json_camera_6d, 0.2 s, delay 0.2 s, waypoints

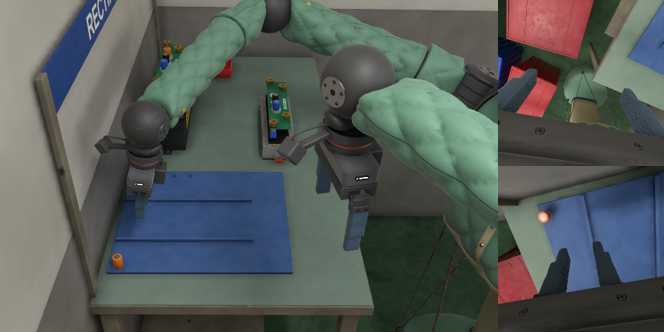R -226 84 1113, -15 78 60, -1 -61 79, 31. L 125 66 753, -2 79 61, -21 -60 77, 110. Base. Camera 876, 2 -79 -61
{"right": {"position": [-0.226, 0.084, 1.113], "rotation": [-0.988, -0.116, -0.102, -0.010, -0.612, 0.791], "gripper": 0.031}, "left": {"position": [0.125, 0.066, 0.753], "rotation": [-0.978, 0.114, -0.173, -0.207, -0.598, 0.774], "gripper": 0.110}, "base": [0.000, 0.000, 0.000]}

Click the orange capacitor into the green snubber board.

{"right": {"position": [-0.257, 0.141, 1.100], "rotation": [-0.984, -0.136, -0.117, -0.010, -0.609, 0.793], "gripper": 0.031}, "left": {"position": [0.125, 0.066, 0.753], "rotation": [-0.978, 0.113, -0.173, -0.206, -0.598, 0.774], "gripper": 0.110}, "base": [0.000, 0.000, 0.000]}
